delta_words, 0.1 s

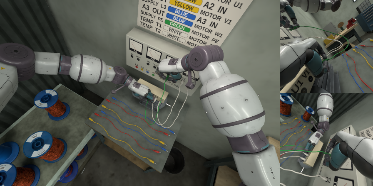R 179 532 425, 20 96 19, -85 7 53, 0, tips 24 44 134, 27 70 136, 9 54 83. L 118 746 407, 55 81 -18, -72 58 39, 0, tips 24 -44 133, 27 -70 134, 9 -56 79. Base. Camera 879, 7 85 53, 100 -8 0

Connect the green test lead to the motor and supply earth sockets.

R tipaway 0t500503499i500497499 L right 3 away 6 tipaway 0t501495498i501505498m500500500 B500500500
